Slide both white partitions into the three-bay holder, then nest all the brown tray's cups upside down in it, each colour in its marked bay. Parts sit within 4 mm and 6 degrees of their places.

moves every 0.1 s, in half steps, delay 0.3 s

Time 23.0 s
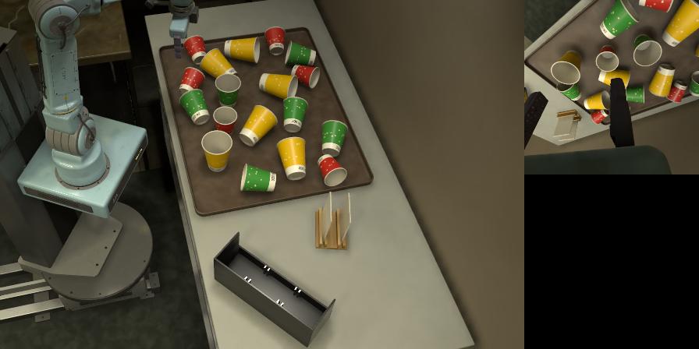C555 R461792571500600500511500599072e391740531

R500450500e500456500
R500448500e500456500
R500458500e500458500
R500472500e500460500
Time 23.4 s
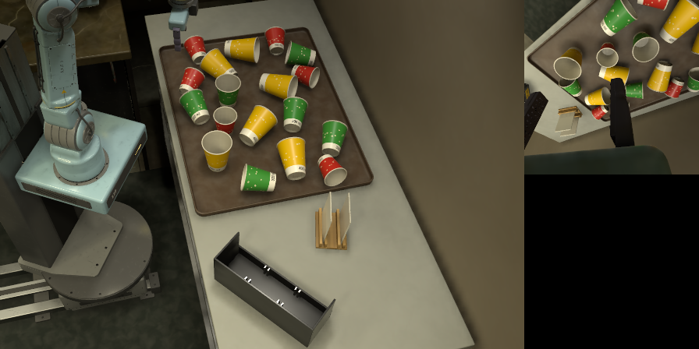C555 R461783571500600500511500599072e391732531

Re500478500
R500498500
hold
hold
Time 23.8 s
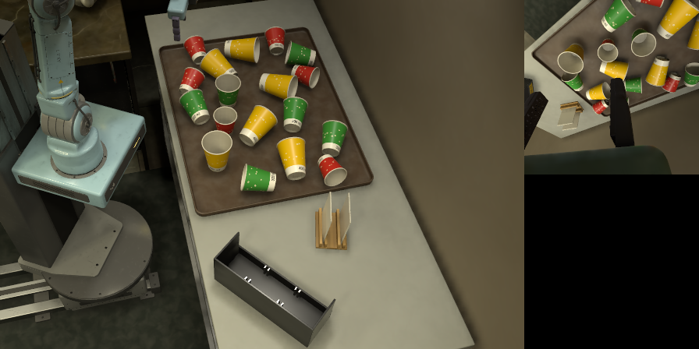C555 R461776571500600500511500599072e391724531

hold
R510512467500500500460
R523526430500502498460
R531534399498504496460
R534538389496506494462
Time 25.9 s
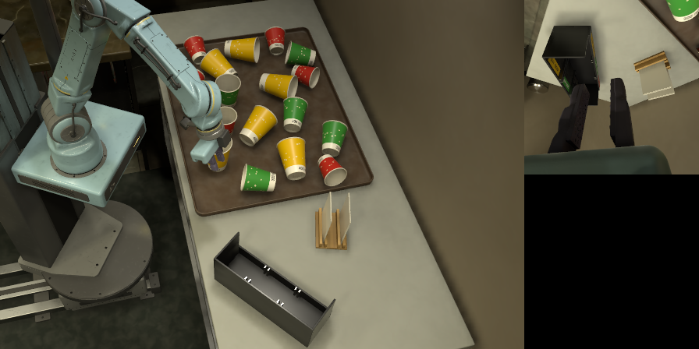C555 R492813470525595481545506589024e425733528

R539542381497512484500
R539542383497512484500e559552423
R540542385497510488500
R540540391497506492500
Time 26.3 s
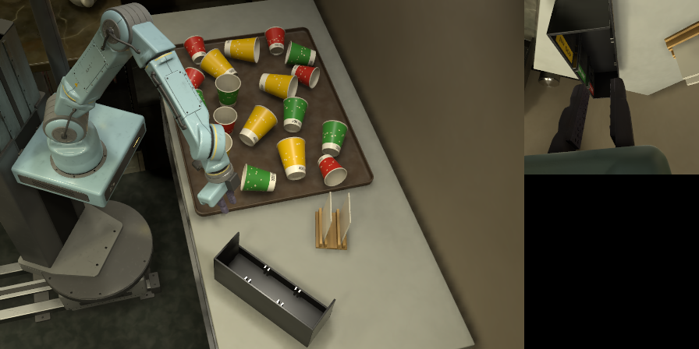C555 R500822444531592476554504584024e440742513

R531532409500504494500
R523524436
R516514467
R507506489500500498500
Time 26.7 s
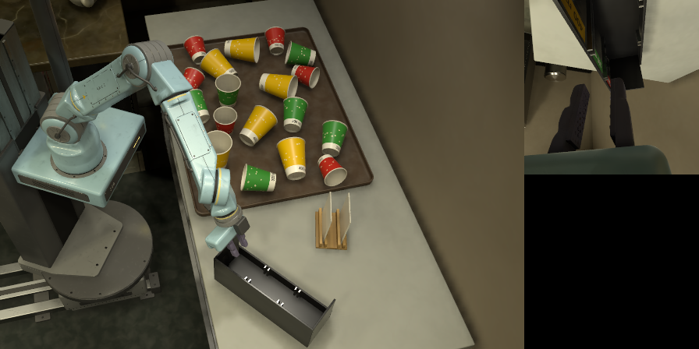C555 R508830420536589472560501580024e450754497

hold
hold
R514530493
R525560486
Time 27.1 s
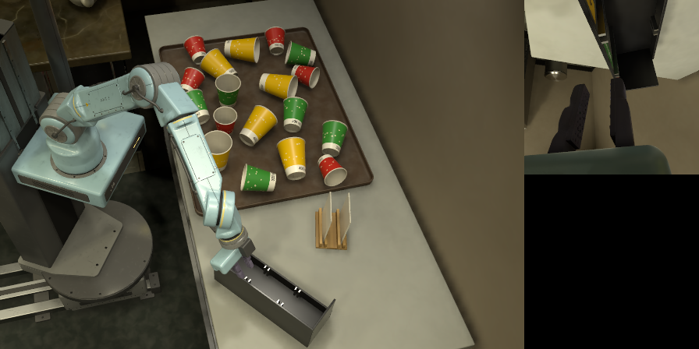C555 R510833413537588472560500580024e451757493

R531576480
R526570478
R516552477
R504534478
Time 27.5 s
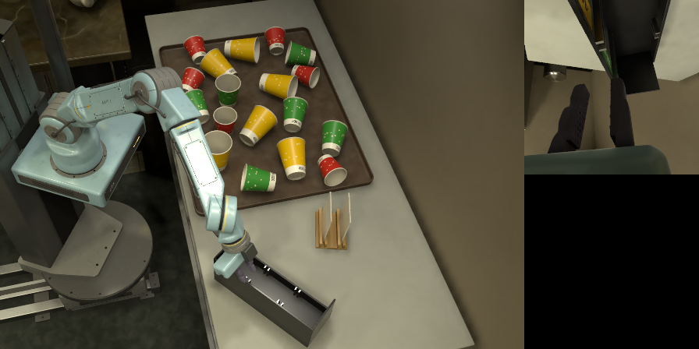C555 R513841411537589472560500580024e456764489

R499514486
hold
R500500500
R498500500498500500476
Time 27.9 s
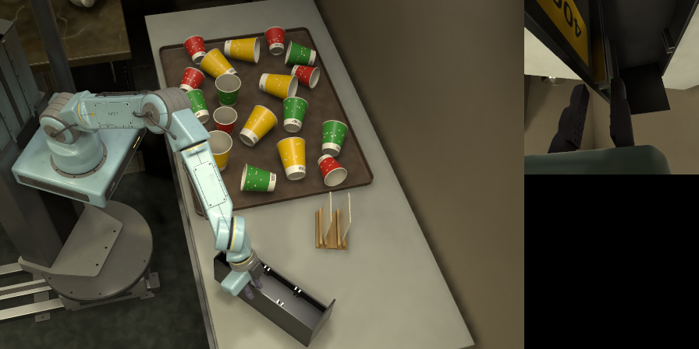C555 R516851407537588472560500580024e458771484

hold
hold
hold
hold
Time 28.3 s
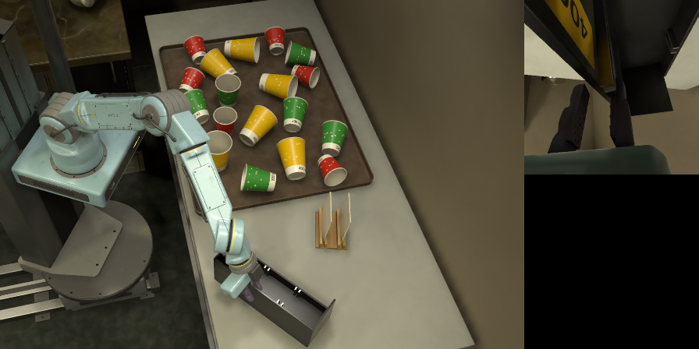C555 R516851406537588471560501580019e458770484

hold
hold
hold
R502488500
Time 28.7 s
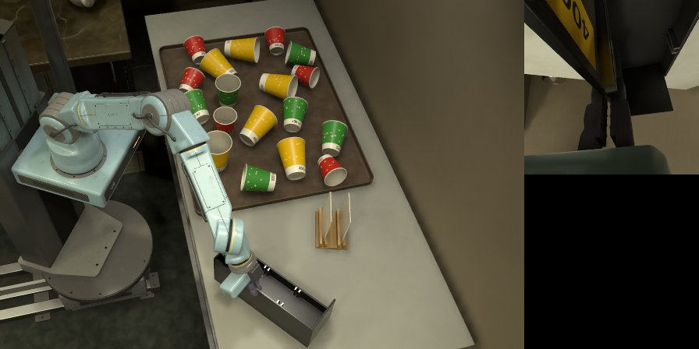C555 R516851406537588471560501580005e458770484

R502476500
R504474500500488500500e494492496
R508484497502476496500
R514486495502462496500
R518488497500452496500
R524488500500444496500
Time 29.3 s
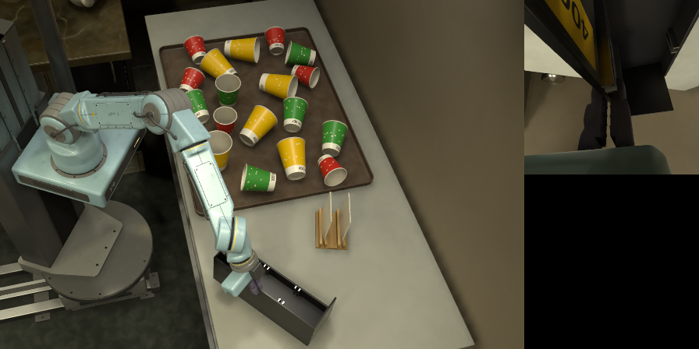C555 R517849407537589474554502584005e457770482

R526494500502444496500
R526494502502446496500
R527492506502448496500
R525492508502454498500
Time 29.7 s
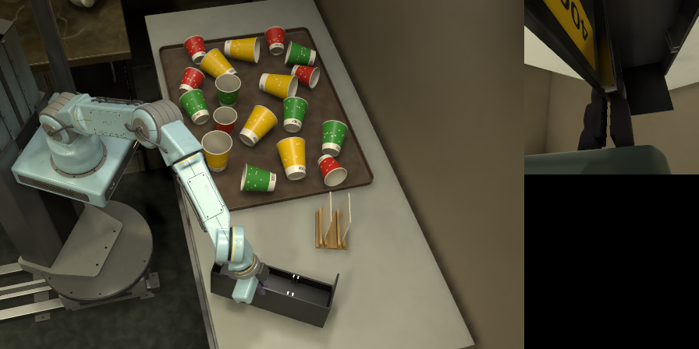C555 R521848406544589490519501598005e453774471

R519494507502464498500
R512494505502474498500
R508496503502482498500
R504508502502492498500
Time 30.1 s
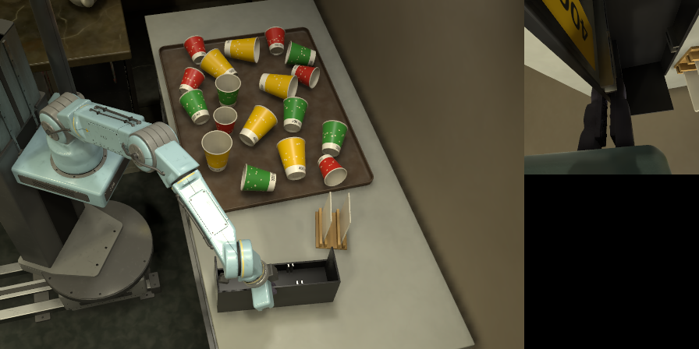C555 R527848407545589508481501598005e453783462

R500520502
R498516502
hold
hold
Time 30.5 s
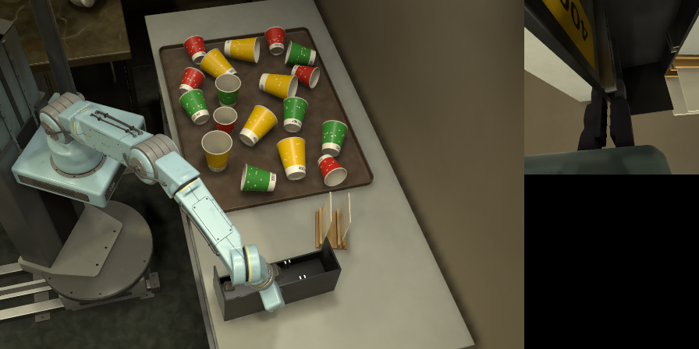C555 R529850407544589513469502595005e453787460

R498494500500500500500
hold
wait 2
R498494500
hold
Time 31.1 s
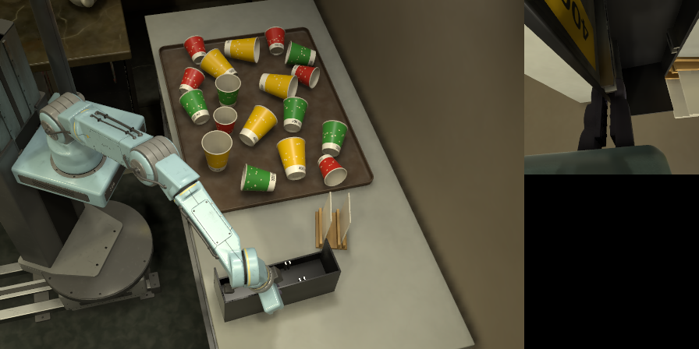C555 R529851407545588513469501595005e453787460

hold
hold
R498494500500500500510
R500500500500500500506
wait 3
R496500502
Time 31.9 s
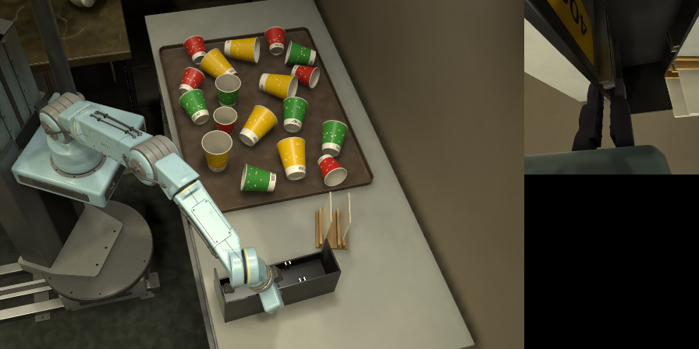C555 R529851407545588513469502595012e453787460

R494498506
R484476503502500502500
R471444494
R481436513496498500500
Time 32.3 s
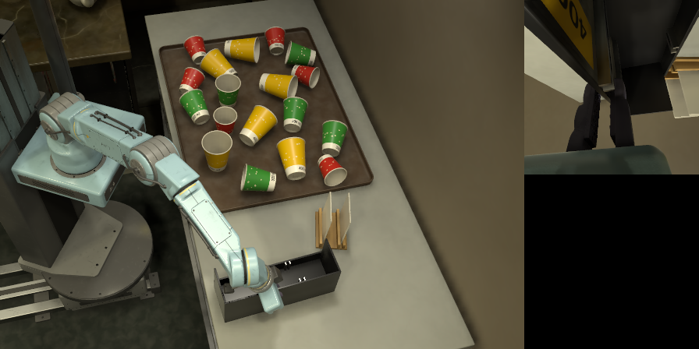C555 R528851408545588513469501595012e452786460

R510452557486492499520
R537474590468478502500
R545490591448464506500
R549500587434456509500
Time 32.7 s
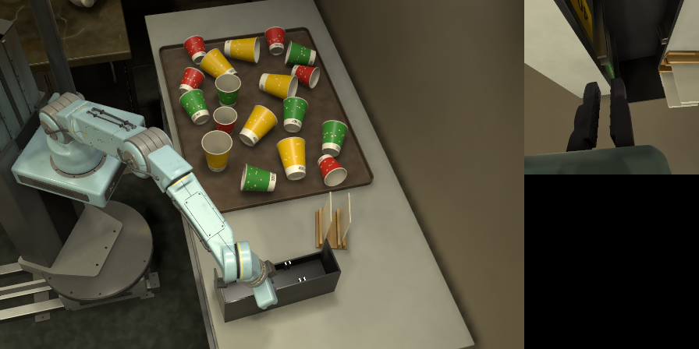C555 R525841410544589512468503595012e450774466

R548502585433454515500
R548502583433454521500
R548502583434454525500e550508629
R546502583438456531500
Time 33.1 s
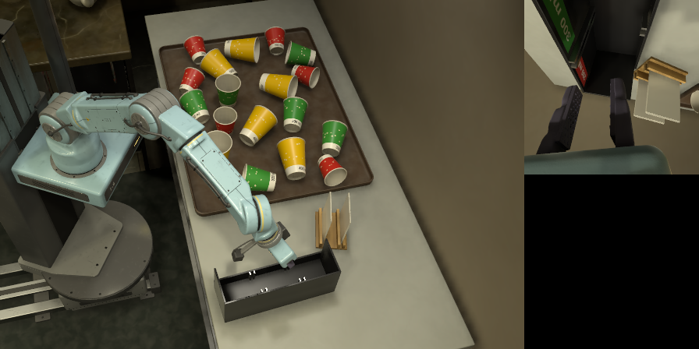C555 R535839429540591488444535575032e456765488

R548500585439458539500
R546500581441460542500
R546500583443462546500
R546500585446466550500
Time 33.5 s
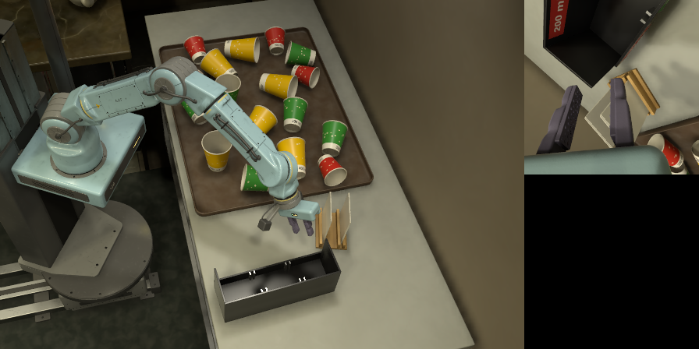C555 R545839448530585457416545530032e466769515

R548500585450470554500
R546502581461476543500
R537502567478486526500
R523500544489494513500
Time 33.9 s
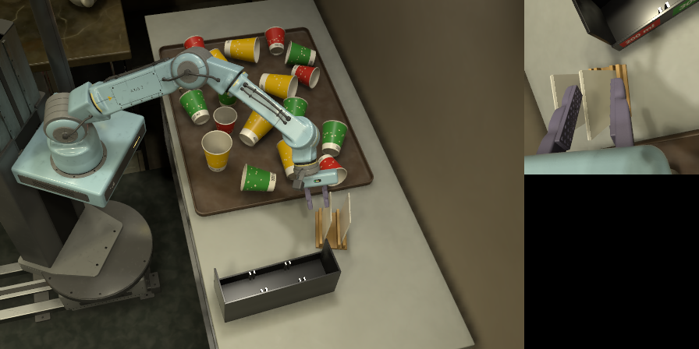C555 R555838466517570431402515490032e474785534

R511502517
R502502502
hold
hold
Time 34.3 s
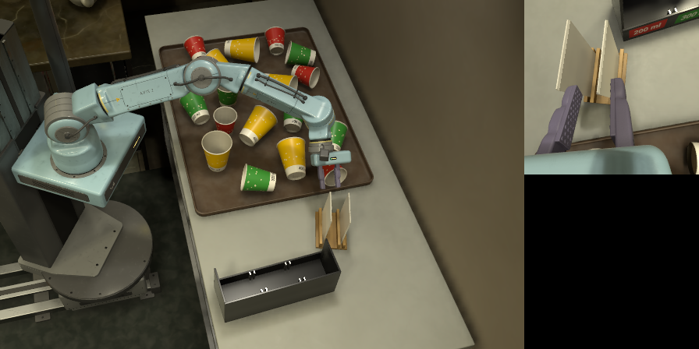C555 R562838479513561422402495480032e477795538

R500514496
R497534492
R499546482500498498500
R502544474
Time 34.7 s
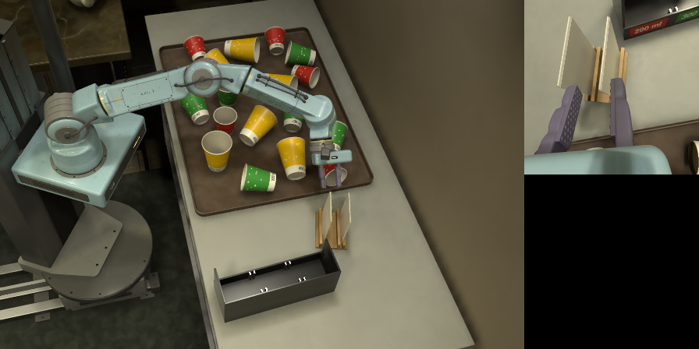C555 R562839478513561422402495481032e478796537

R506532471
R508524477500500500484
R515512489
R520504499
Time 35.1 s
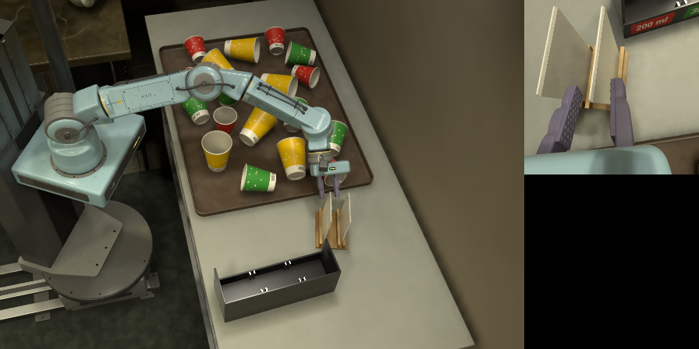C555 R563848473514561422402496480032e479800535

R516502503
hold
hold
R500500500500500500484
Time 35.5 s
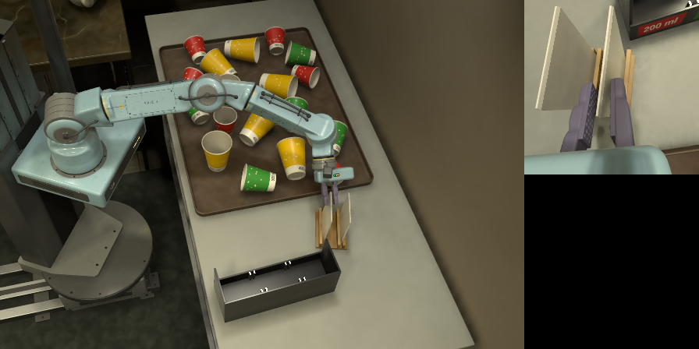C555 R566850472514561422402496480016e481805531

hold
hold
hold
hold
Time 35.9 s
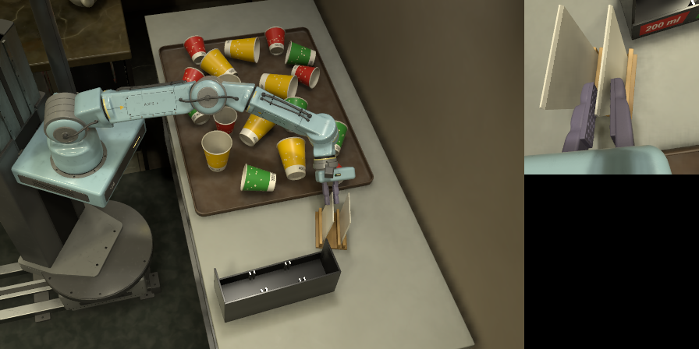C555 R566850472514561422402496480008e481806531

hold
R484500497500498500500
R467500492500494500500e483448539
R457500489500490502500e479442544
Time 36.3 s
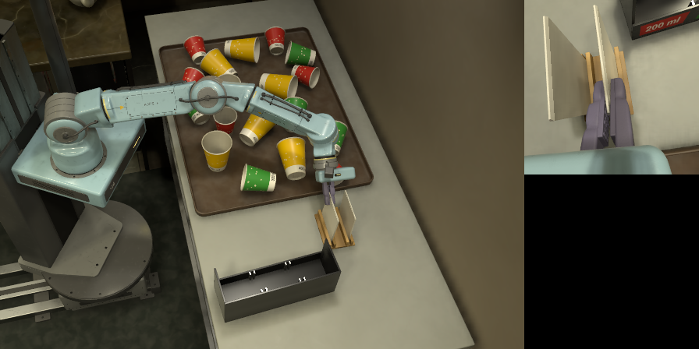C555 R567850472514561422402496480003e481806531

R457500489500488502500
R459500491502490500500
R467498494502494500500
R482476495500498502500
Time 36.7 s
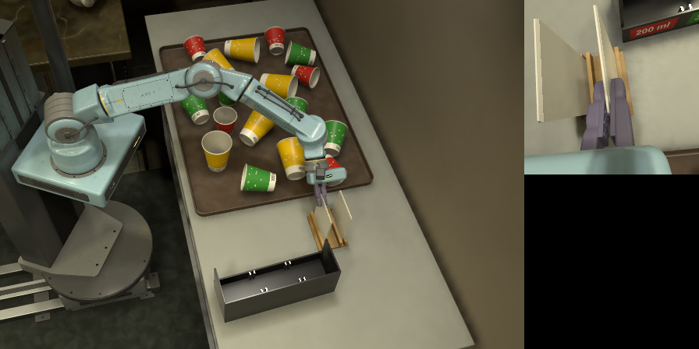C555 R559850470519561423404496473003e477794539

R496450496
R495424482
R487412463500500498500
R477414438
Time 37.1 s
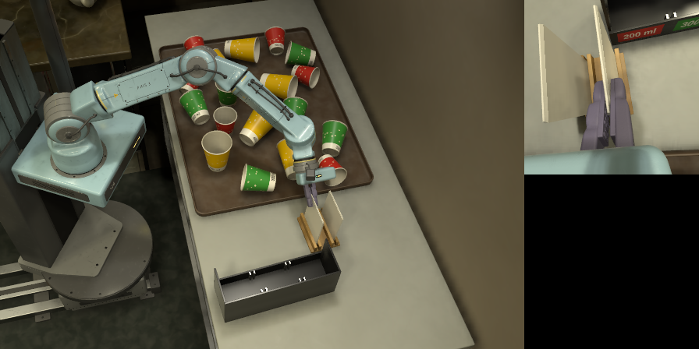C555 R554845469521561424405496470003e473786541

R468426418502500498500
R463440406502500496500
R461450405
R463456408500500498500
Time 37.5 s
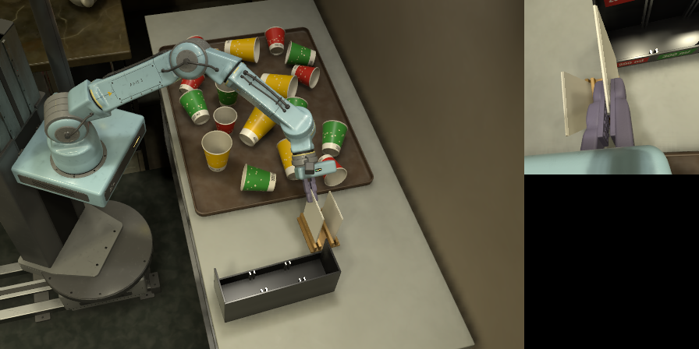C555 R550827457522561424405497470003e469774533

R466462416500500498500
R473470436
R481480453e490488475
R490490475e497496488
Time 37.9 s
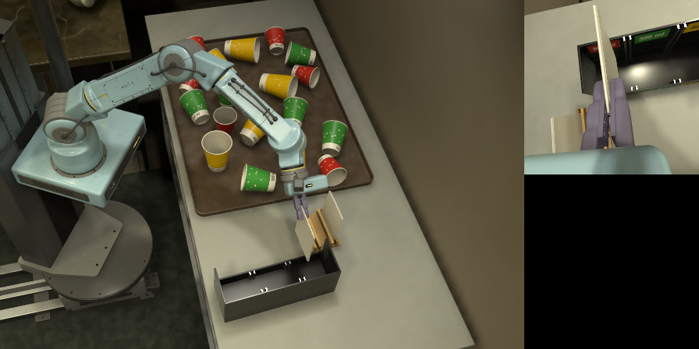C555 R541817437523561424405499470003e464766521

R497496492e498498496
hold
hold
R502510496
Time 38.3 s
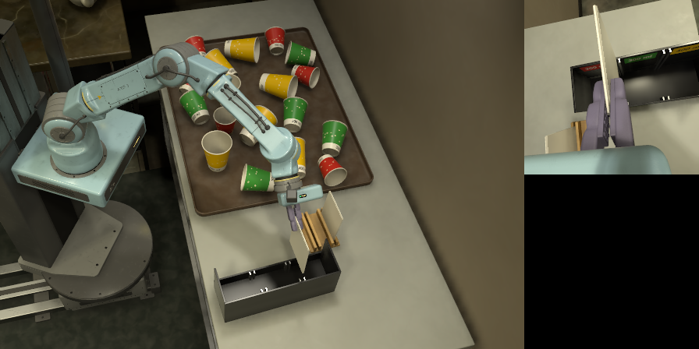C555 R538815431523561424405499470003e463764517

R504520494
R504532494498498498500
R500540498
R500546500
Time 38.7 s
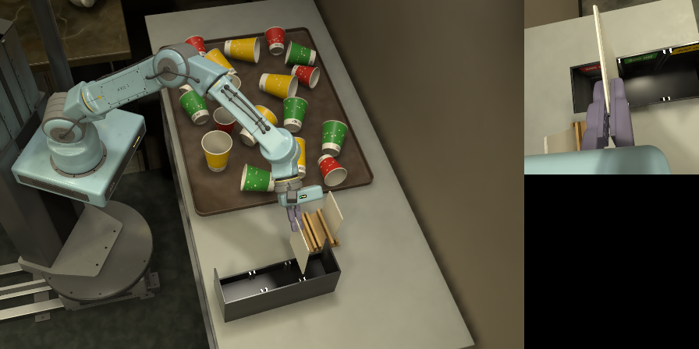C555 R539817430523561424405499470003e464765516

R502550498498500500500
R502554498
R502552496
R502552496
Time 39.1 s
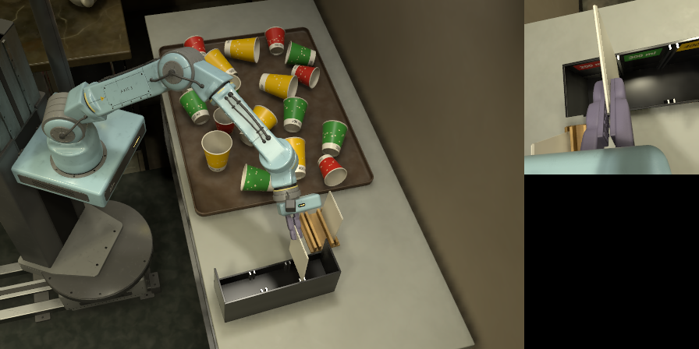C555 R539826429524560424405500469003e467770518

R502550496
R502550498e521538512
R502550498
R500544498
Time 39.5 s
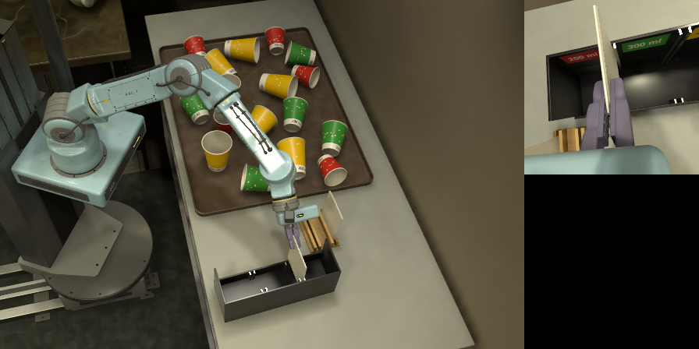C555 R539838429524560424405499469003e470775518

R500536498
R500528500
R500522500
R500512500
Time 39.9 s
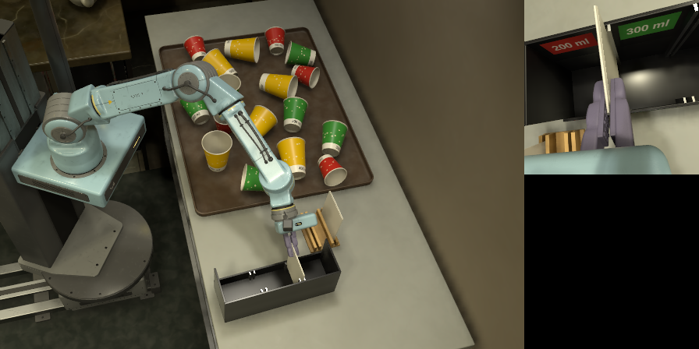C555 R539847429524560424405499469003e474782520

hold
hold
R502502500500500500510
R502502500500500500507
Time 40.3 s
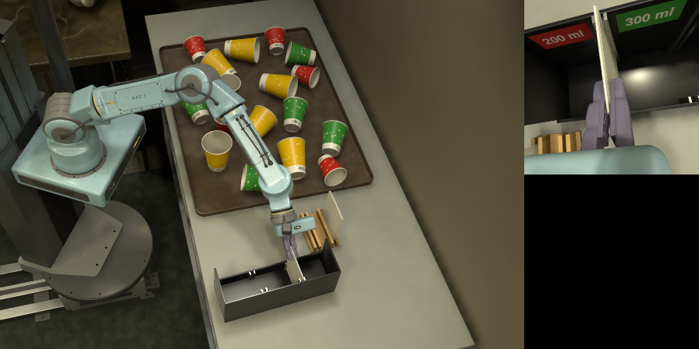C555 R539850429524560424405500469003e474784520

hold
R500500500
R498498502
R492496505
R487484519
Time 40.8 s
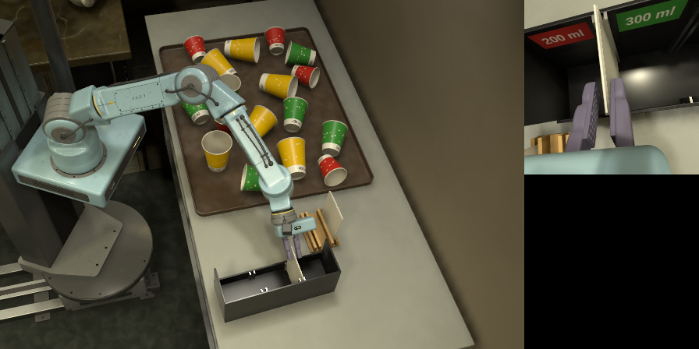C555 R539850429524560424405500469013e475784520

R483466541
R492456561
R513458569
R536468578500500502511
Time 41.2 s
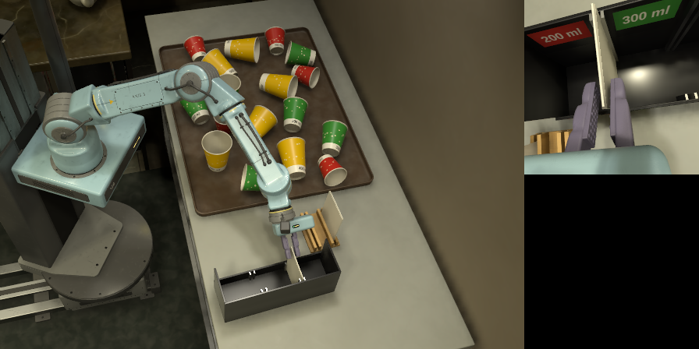C555 R537848432525560424405500469013e472780525

R551480587500498504500
R559490594500498504500
R563494594500498504500e511530537
R563496592500498504500
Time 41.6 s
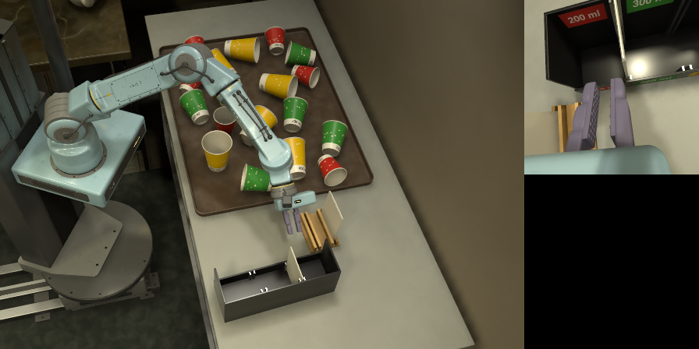C555 R542840448524560424405499469020e470776534

R558498586
R550500575500500502500
R540500557500498502500
R527500538
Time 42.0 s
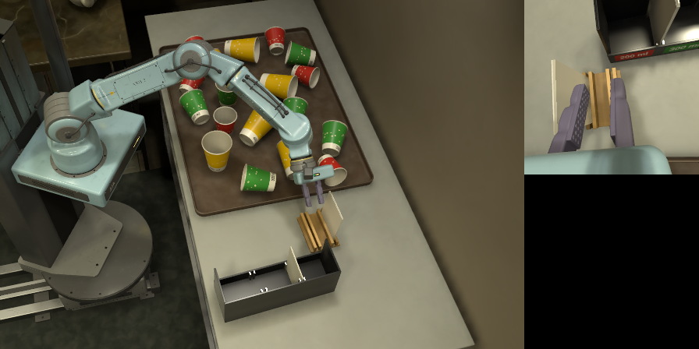C555 R555838468524561424406496467024e473784541

R511500515
hold
hold
hold
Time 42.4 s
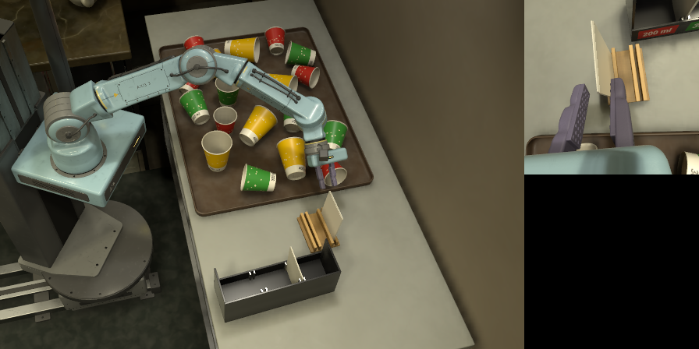C555 R563838479524561424406496467024e474788542

R504524496500504502500
R509546487498506502500
R512554477498504502500
R512542471
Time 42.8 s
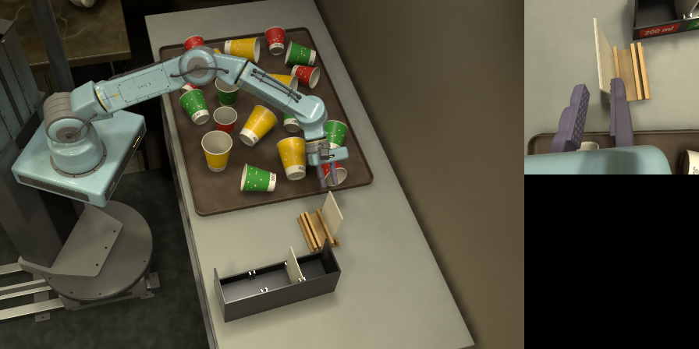C555 R563840479523561424405495468024e475790541

R516528475
R521516486
R514506495
hold
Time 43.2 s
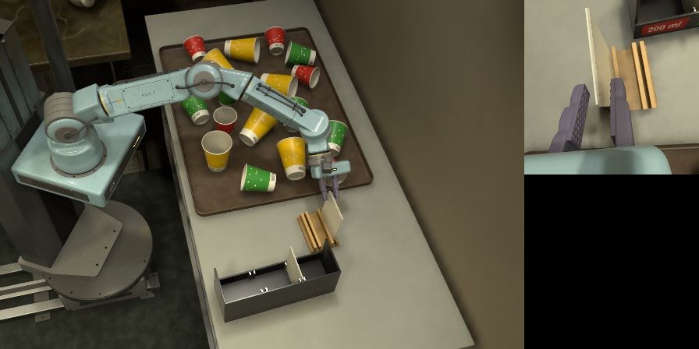C555 R566849473521561423405494470024e479799536

hold
R500500502500500500476
hold
hold
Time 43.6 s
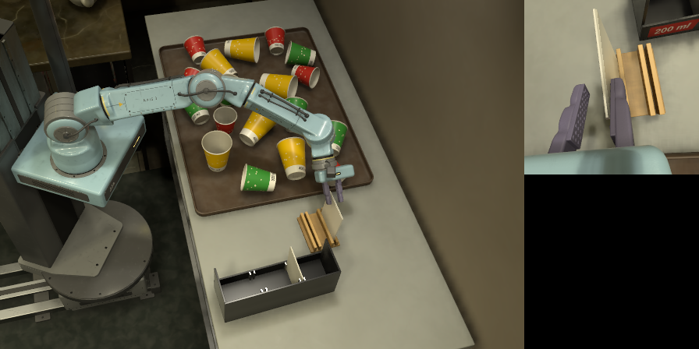C555 R568850473521561423405494469024e480802534

hold
hold
hold
hold
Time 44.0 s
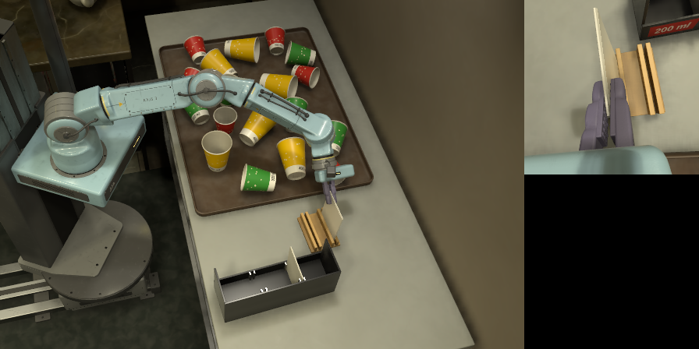C555 R568850473521561423405494469004e480802534

hold
R500476500
R502444500
R498410494
R491392489
